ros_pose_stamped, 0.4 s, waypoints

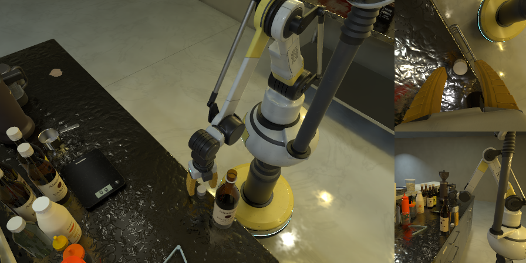R 335 335 27, 0 0 -100, -91 -42 0, 64. Camera 340 860 958, 2 -65 -76, -100 -6 2
pose: {position: {x: 0.3353, y: 0.3352, z: 0.0271}, orientation: {x: 0.843, y: -0.538, z: 0.000, w: 0.001}}
gripper: {position: 0.0643}

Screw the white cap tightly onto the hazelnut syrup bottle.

pose: {position: {x: 0.3351, y: 0.3360, z: 0.0087}, orientation: {x: 0.843, y: -0.538, z: 0.000, w: 0.002}}
gripper: {position: 0.0640}
